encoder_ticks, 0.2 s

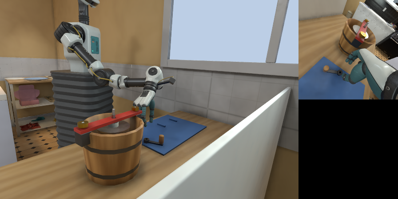R joints 42 0 53 -38 -98 105, 566 -341 106, 13 -4 -99, -29 -96 0, 40, tips 15 19 124, 24 74 125, 7 74 125, -10 40 66, -21 40 59. Torso joints 421. Base. Camera 769 -986 366, -29 93 -23, 95 30 4
2525,2044,2652,1612,935,3247,40,15,19,124,24,74,125,7,74,125,-10,40,66,-21,40,59,421,0,0,2048

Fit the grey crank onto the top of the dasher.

2516,2044,2587,1616,995,3293,40,15,19,124,24,75,125,7,74,125,-10,40,66,-21,40,60,421,0,0,2048
